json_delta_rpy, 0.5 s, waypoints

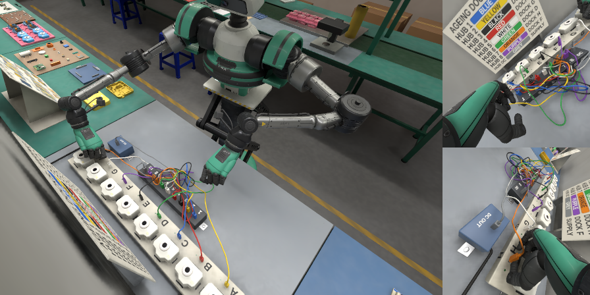R 609 -262 38, 11 -19 -97, 13 98 -18, 15, tips 17 26 106, 17 68 107, 7 44 74, -10 40 66, -21 39 60. L 480 225 144, 1 1 -100, -98 20 -1, 14, tips 18 -26 106, 17 -67 108, 6 -43 74, -10 -40 66, -21 -39 59. Base. Camera 859 465 796, -57 -34 -74, -57 82 6

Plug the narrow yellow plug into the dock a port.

{"right": {"position": {"x": -0.5, "y": -0.7, "z": -1.4}, "grip": 0.08, "thumb": {"thumb_x": 0.0, "thumb_y": 5.0, "thumb_z": 0.0}, "index": {"index_x": 0.0, "index_y": -5.0, "index_z": 0.0}, "middle": {"middle_x": 0.0, "middle_y": 0.0, "middle_z": 0.1}, "ring": {"ring_x": 0.0, "ring_y": 0.0, "ring_z": 0.1}, "little": {"little_x": 0.5, "little_y": 0.1, "little_z": -0.4}}, "left": {"position": {"x": 0.1, "y": 0.2, "z": -0.1}, "grip": 0.15, "thumb": {"thumb_x": 0.1, "thumb_y": -0.1, "thumb_z": 0.0}, "index": {"index_x": -0.1, "index_y": 0.3, "index_z": 0.0}, "middle": {"middle_x": 0.0, "middle_y": -0.1, "middle_z": 0.2}, "little": {"little_x": 0.2, "little_y": 0.0, "little_z": 0.1}}}
